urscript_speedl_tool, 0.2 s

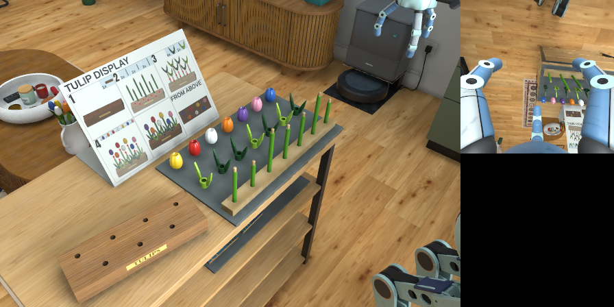R 452 505 984, 0 100 0, -91 0 -41, 124, tips 0 -70 147, 61 35 147, -61 35 147. Base. Camera 833, 0 68 73, 100 0 0

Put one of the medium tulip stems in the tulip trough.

speedl(in_tool([0.108, 0.043, 0.172, 0.00, 0.00, 0.66]), a=5)
rq_move(62)
set_thumb([0.000, 0.020, 0.004])
set_index([-0.043, -0.023, 0.004])
set_middle([0.043, -0.023, 0.004])
set_base([0.000, 0.000, 0.00])
